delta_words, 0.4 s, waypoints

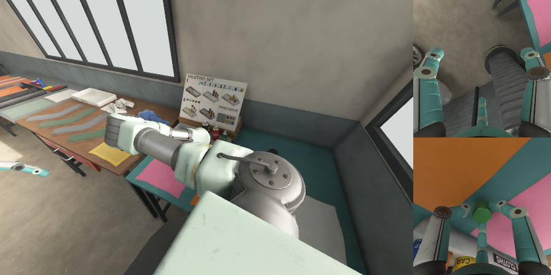R -25 628 431, 0 100 0, -98 0 19, 28, tips 0 -22 146, 19 11 146, -19 11 146. L -476 317 137, 0 100 0, 50 0 87, 142, tips 0 82 147, 71 -41 147, -71 -41 147. Base. Head -60 42. Camera 664, 0 67 74, 100 0 0

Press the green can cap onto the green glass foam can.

R right 27 up 73 away 21 tipaway 0 close 15t500514494i481489490m518489490 L near 1 tipaway 0 B500500501
